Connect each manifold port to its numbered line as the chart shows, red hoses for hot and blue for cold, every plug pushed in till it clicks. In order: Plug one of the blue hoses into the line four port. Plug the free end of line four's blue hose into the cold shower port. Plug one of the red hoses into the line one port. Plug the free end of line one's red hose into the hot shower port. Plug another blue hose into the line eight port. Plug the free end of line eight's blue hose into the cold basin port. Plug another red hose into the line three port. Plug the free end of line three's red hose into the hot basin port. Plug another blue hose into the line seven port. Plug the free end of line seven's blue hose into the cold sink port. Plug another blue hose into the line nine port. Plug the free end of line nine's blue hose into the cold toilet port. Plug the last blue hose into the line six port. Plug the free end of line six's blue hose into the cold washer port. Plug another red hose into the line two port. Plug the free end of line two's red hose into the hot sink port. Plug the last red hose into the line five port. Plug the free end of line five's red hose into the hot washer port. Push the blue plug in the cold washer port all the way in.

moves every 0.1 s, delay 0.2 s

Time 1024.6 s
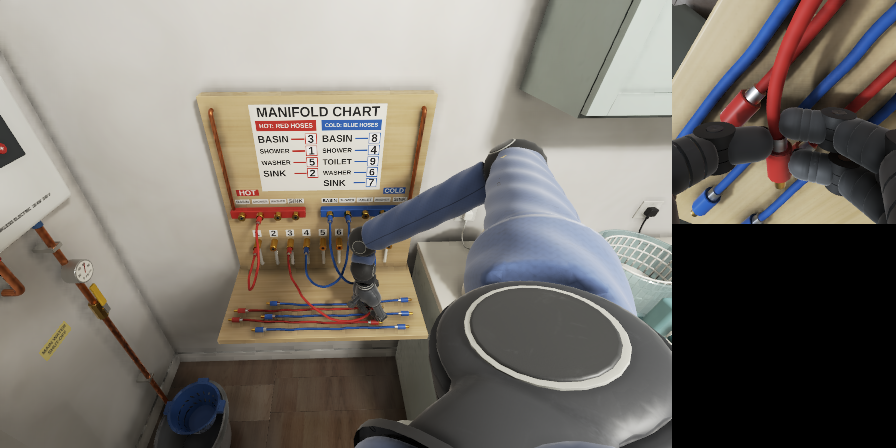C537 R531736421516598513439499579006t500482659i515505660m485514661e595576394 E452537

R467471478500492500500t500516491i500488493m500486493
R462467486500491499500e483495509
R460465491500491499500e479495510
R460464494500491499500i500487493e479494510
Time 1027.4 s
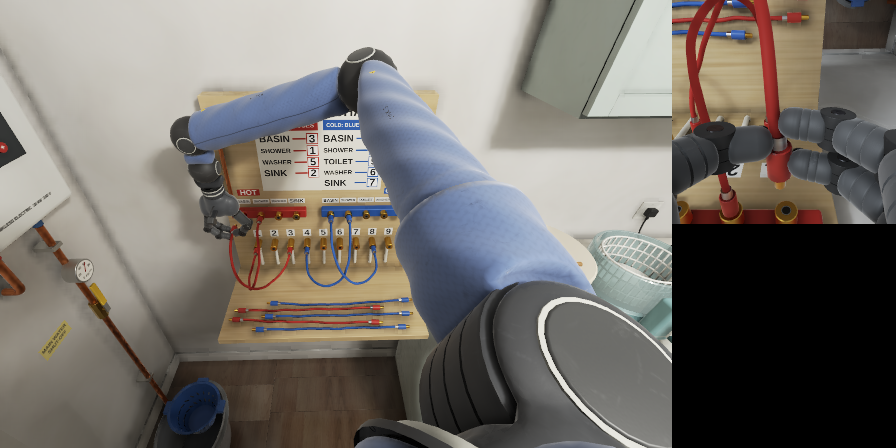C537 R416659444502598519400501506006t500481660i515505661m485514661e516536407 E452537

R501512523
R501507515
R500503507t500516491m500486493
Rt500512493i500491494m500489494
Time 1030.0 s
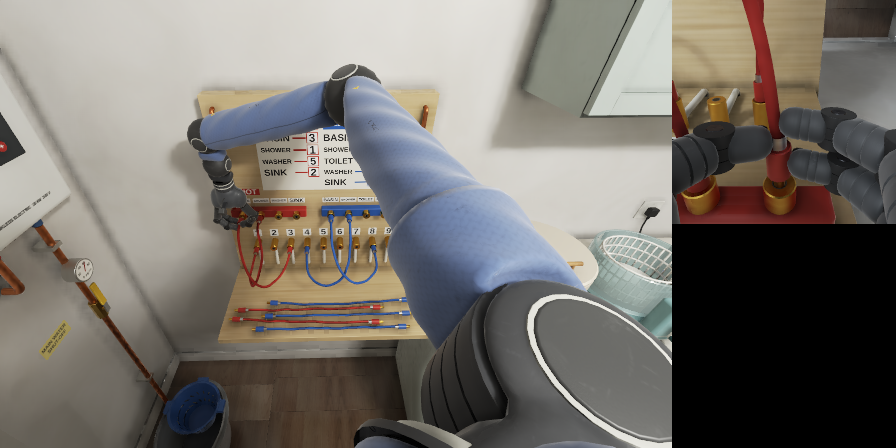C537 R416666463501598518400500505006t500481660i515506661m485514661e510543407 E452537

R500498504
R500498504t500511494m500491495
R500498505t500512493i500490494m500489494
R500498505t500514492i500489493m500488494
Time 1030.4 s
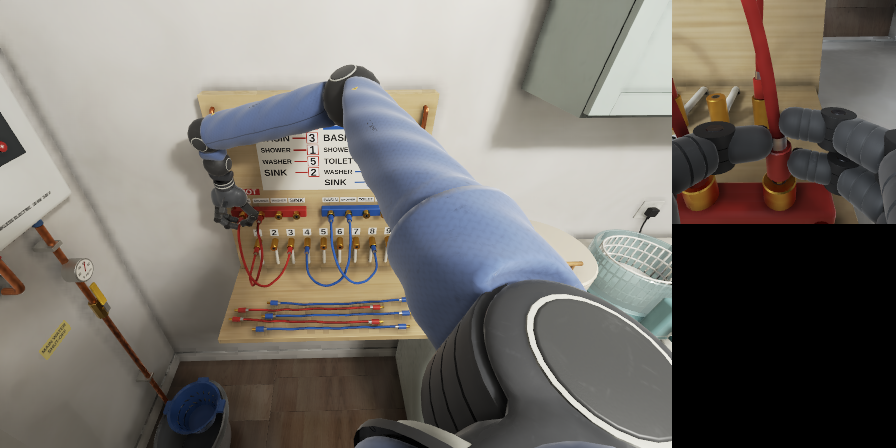C537 R415666465501598518400500505006t500481660i515506661m485514661e509544407 E452537

R500498506t500515491i500488492m500487493
R500498508t500517490i500487492m500486492
R500498510
R500498509
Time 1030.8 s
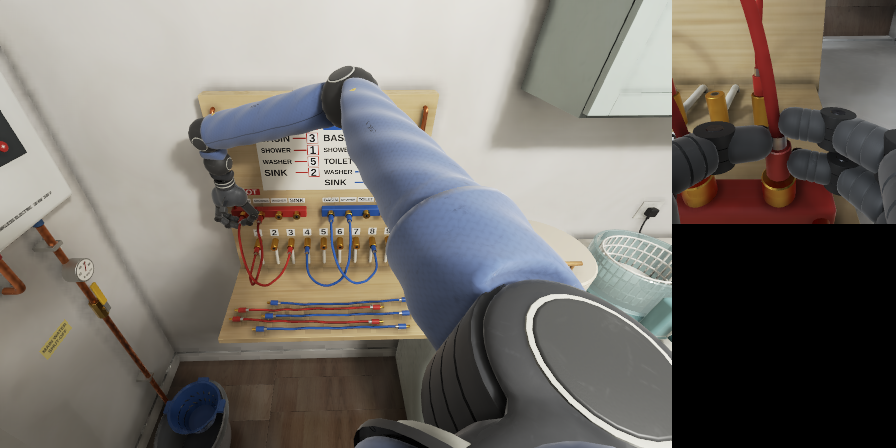C537 R415667466501598518400500505006t500481660i515505661m485513661e508544408 E452537

R500498499
hold
hold
hold
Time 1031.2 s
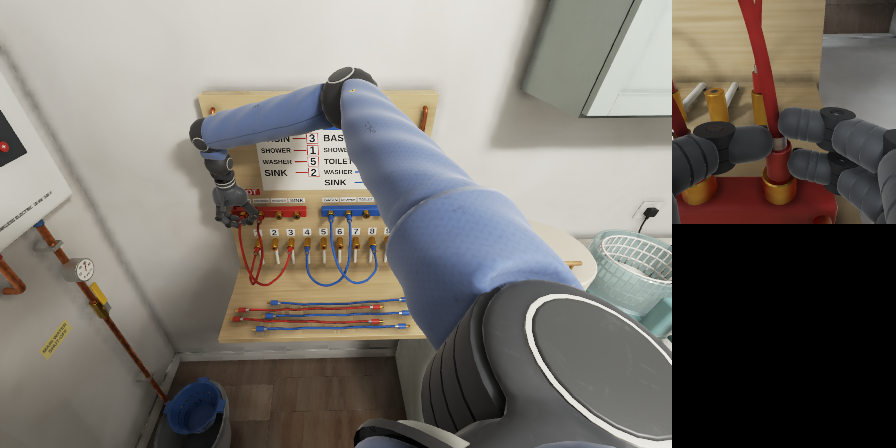C537 R415667467501598518400500505006t500481660i515505661m485514661e508545408 E452537

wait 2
R501497499
R501497498t500512493i500494494m500491494
R500497497t500501498i500508499m500502497
Rt500494499i500518499m500510499
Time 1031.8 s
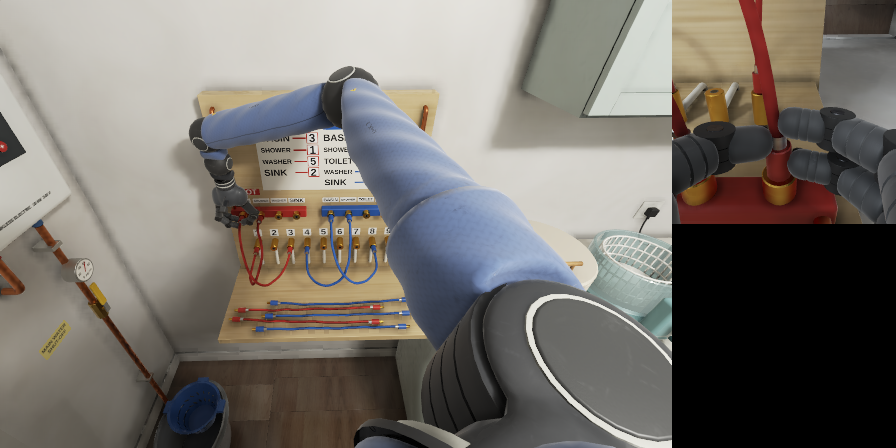C537 R415667466501598518400500505006t500481660i515505661m485514661e509544407 E452537

R500497497t500492500i500517499m500511500
R500497495t500491500i500513500m500510501
R501493491t500496500i500506500m500504500
R503487487500501500500t500499499
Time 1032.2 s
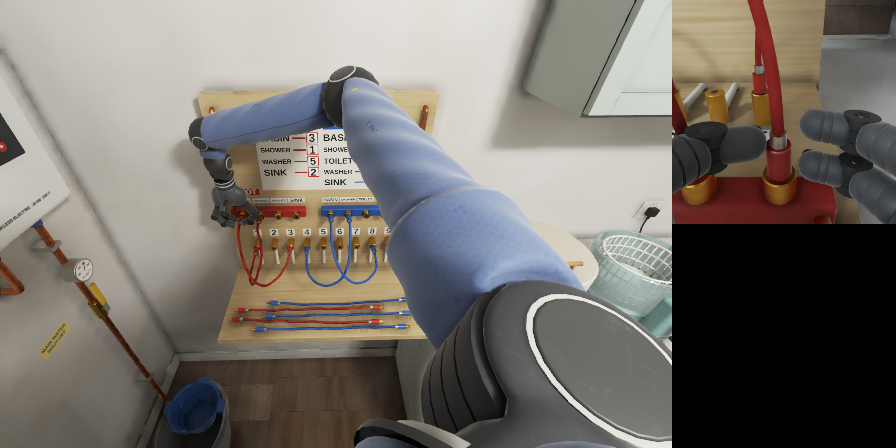C537 R415666466501598518400500505024t500475659i515522660m485523660e509544407 E452537

R514485481500503500500
R527486476501505500500t500501500
R537488472501506501500e540493504
R541488469500508501500
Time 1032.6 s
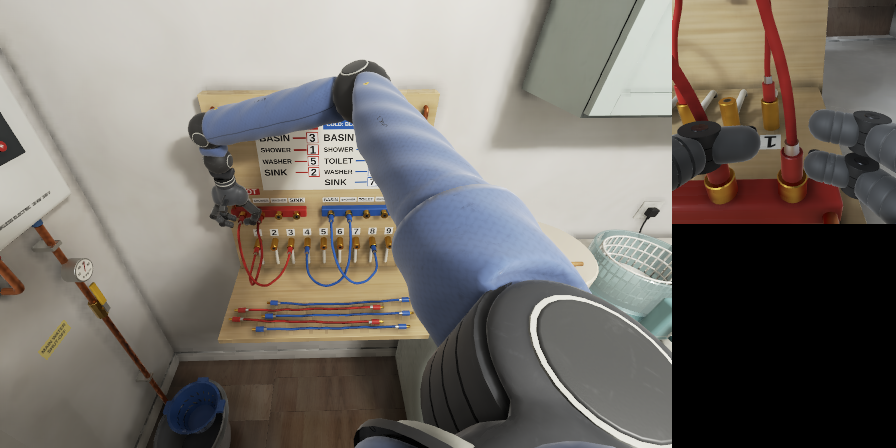C537 R420662459501598519400500508030t500473658i515525660m485525660e514542407 E452537

R543489469500509501500
R544493470500509500500
R545496470500509500500e542503499
R546499471500510500500e543501497
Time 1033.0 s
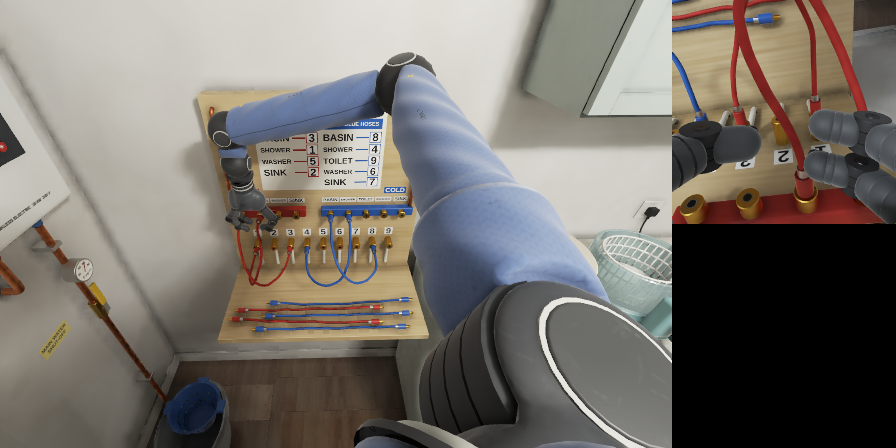C537 R437657447501598521402497520029t500473659i515525660m485525660e535539409 E452537

R547501473500510500500
R548504475500511500500
R549507477500511500500
R549510479500511500500e541510492
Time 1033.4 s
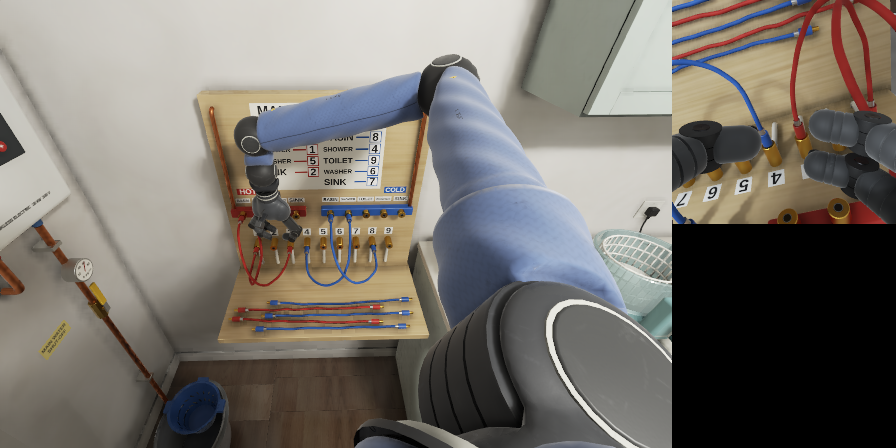C537 R458657435503598522406495534029t500473659i515525660m485525660e555539407 E452537

R548513481500512500500e539509491
R548515482500512499500
R547518485500512499500
R547520488500513500500
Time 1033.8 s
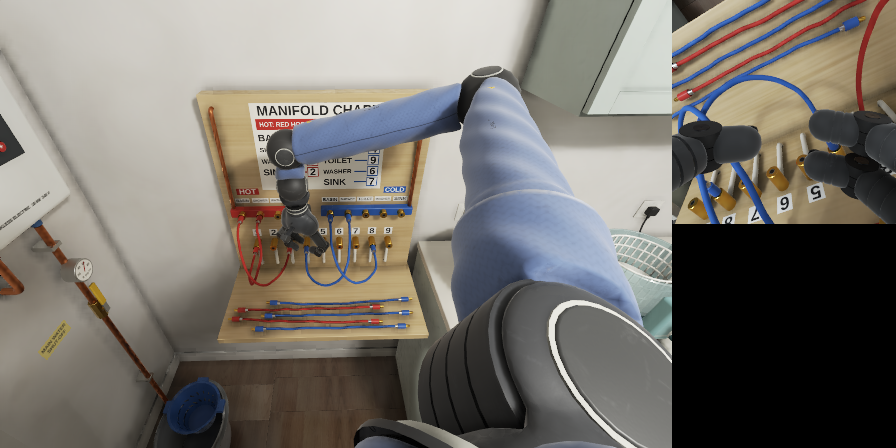C537 R479662427506597522414494550029t500473659i515525660m485525660e574544403 E452537

R547522491500513500500
R547524492500513499500e532514487
R546525495500513499500e529512487
R544526498500513499500e527512487
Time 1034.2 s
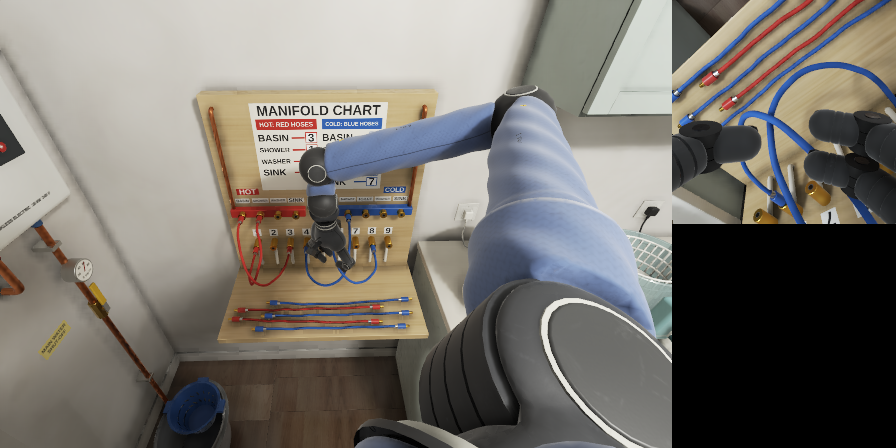C537 R500673422510597521425494566029t500473659i515525660m485525660e591551398 E452537

R544528500500513499500e526512487
R543528503500513499500
R543530505500514499500
R541531507500514499500
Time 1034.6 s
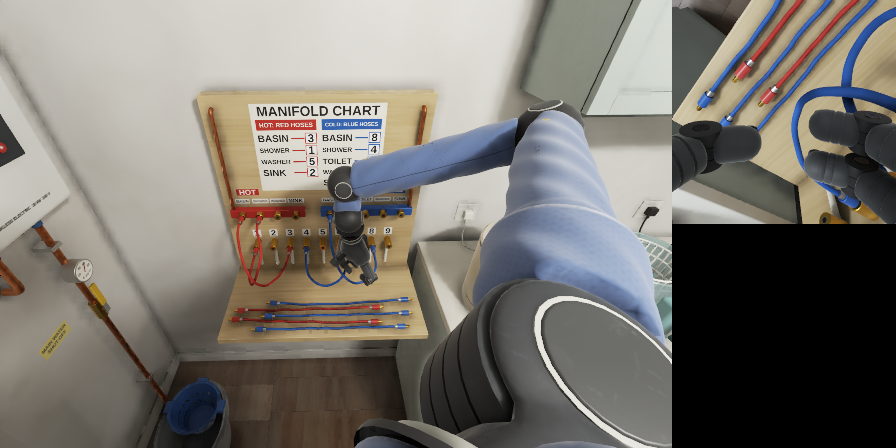C537 R520686422515597518440495580029t500473659i515525660m485525660e602557392 E452537

R539531510500514499500
R538531512500514499500
R537532514500514499500
R535533516500513499500
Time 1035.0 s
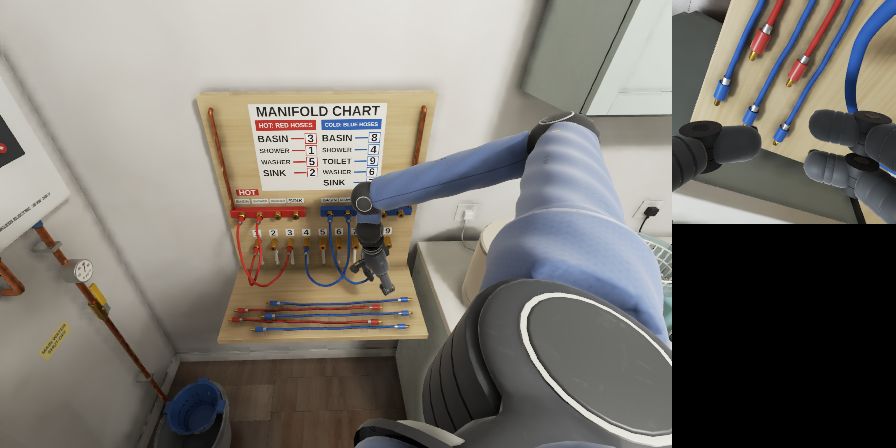C537 R538701426521597513459497591029t500473659i515525660m485525660e609561388 E452537

R533534518499513499500
R532534519499513499500e486504509
R527530519500512500500e483503510
R522525517500510500500e485507508
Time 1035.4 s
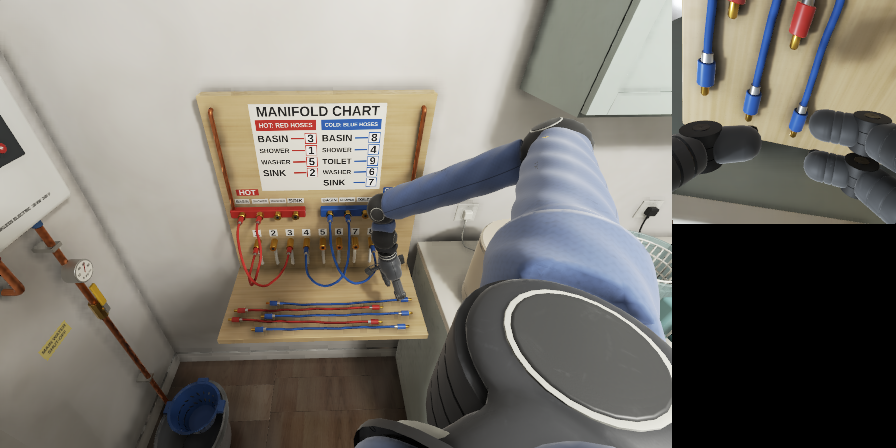C537 R554717434525597506480499598029t500473659i515525660m485525660e608563388 E452537

R517519512500507500500e488510506
R511513508500505500500e491511504
R505505503
hold
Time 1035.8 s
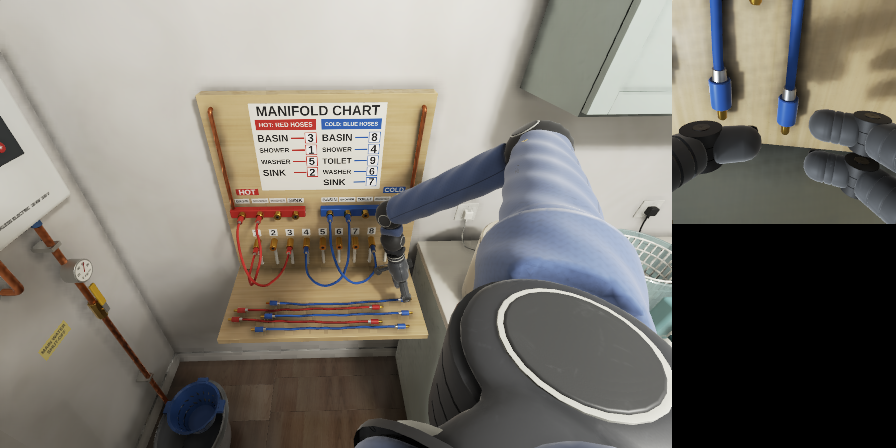C537 R563728441526597501493501600029t500473659i515525660m485525660e602566392 E452537

hold
hold
hold
hold
